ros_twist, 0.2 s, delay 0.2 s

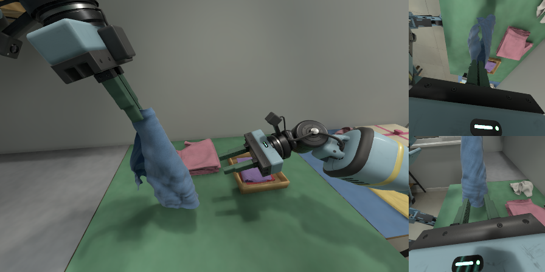R 472 -89 241, -2 95 -31, 98 8 16, 32. L 454 89 400, 1 -29 -96, 100 2 0, 2. Base. Head -6 34. Camera 223 -9 502, 82 -8 -56, -10 -100 0

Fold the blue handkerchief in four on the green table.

right_twist: {linear: {x: 0.004, y: -0.015, z: -0.076}, angular: {x: 0.22, y: 0.28, z: -0.07}}
right_gripper: {position: 0.032}
left_twist: {linear: {x: 0.000, y: 0.000, z: 0.000}, angular: {x: 0.00, y: 0.00, z: 0.00}}
left_gripper: {position: 0.000}
cmd_vel: {linear: {x: 0.000, y: 0.000}, angular: {z: 0.00}}
head: {pan: 0.00, tilt: 0.00}
